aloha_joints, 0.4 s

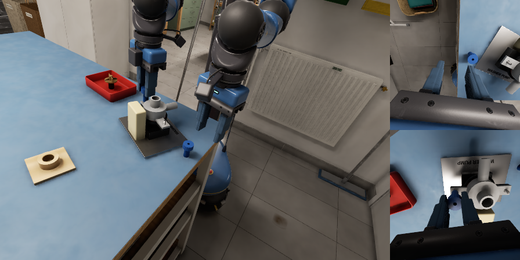R joints -22 26 76 0 -103 44, 555 -26 112, 0 0 -100, 38 93 0, 26. L joints -2 33 67 1 -100 166, 627 196 121, 0 -1 -100, -28 -96 1, 42. Torso joints 804. Base. Camera 1021 282 418, -76 -23 -61, -41 89 17
[-0.031, 0.576, 1.173, 0.009, -1.747, 2.893, 0.45, -0.379, 0.462, 1.334, 0.002, -1.797, 0.765, 0.28, 0.804, 0.000, 0.000, 0.000]

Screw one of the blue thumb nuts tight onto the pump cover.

[-0.031, 0.579, 1.168, 0.009, -1.745, 2.893, 0.45, -0.379, 0.464, 1.326, 0.002, -1.790, 1.724, 0.17, 0.804, 0.000, 0.000, 0.000]
